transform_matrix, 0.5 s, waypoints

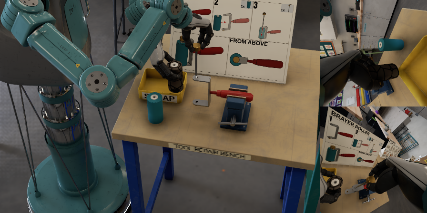R 508 -160 277, 1 0 -100, 81 59 1, 18, tips 14 30 124, 24 64 125, 6 63 125. L 440 -115 140, 65 -2 -76, 4 100 0, 42, tips 16 -17 124, 21 -75 126, 4 -72 126. Base. Camera 494 -1429 1245, -6 72 -69, 100 4 -5
right matrix: -0.586 0.810 0.010 0.508 0.810 0.586 0.005 -0.160 -0.002 0.011 -1.000 0.277; gripper: 0.018; thumb: 0.014 0.030 0.124; index: 0.024 0.064 0.125; middle: 0.006 0.063 0.125
left matrix: -0.761 0.039 0.648 0.440 0.031 0.999 -0.025 -0.115 -0.648 0.001 -0.761 0.140; gripper: 0.042; thumb: 0.016 -0.017 0.124; index: 0.021 -0.075 0.126; middle: 0.004 -0.072 0.126
base: 0.000 0.000 0.000

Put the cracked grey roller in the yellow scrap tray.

right matrix: -0.586 0.810 0.009 0.508 0.810 0.586 0.003 -0.159 -0.003 0.009 -1.000 0.277; gripper: 0.003; thumb: 0.015 0.045 0.119; index: 0.022 0.055 0.122; middle: 0.006 0.057 0.122
left matrix: -0.747 0.202 0.634 0.394 0.158 0.979 -0.126 -0.051 -0.646 0.006 -0.763 0.133; gripper: 0.027; thumb: 0.016 -0.033 0.121; index: 0.020 -0.063 0.123; middle: 0.004 -0.067 0.124
